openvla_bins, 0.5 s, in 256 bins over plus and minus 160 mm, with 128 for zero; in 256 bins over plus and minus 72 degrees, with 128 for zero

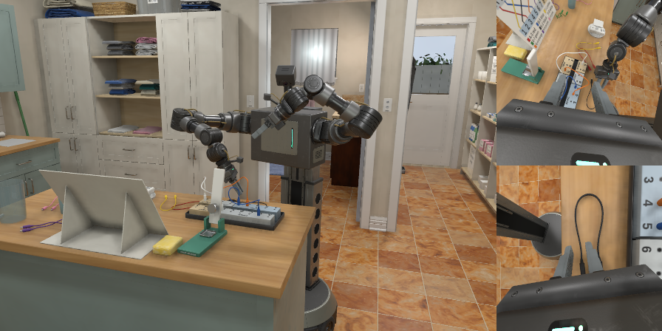R -38 119 1836, 50 85 16, -13 25 -96, 24. L 35 -126 1584, -72 61 35, 25 -25 94, 50. Base. Camera 631, 0 -97 -25

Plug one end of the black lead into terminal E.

145 156 134 128 127 128 57 128 128 128 128 128 128 115 128 128 128
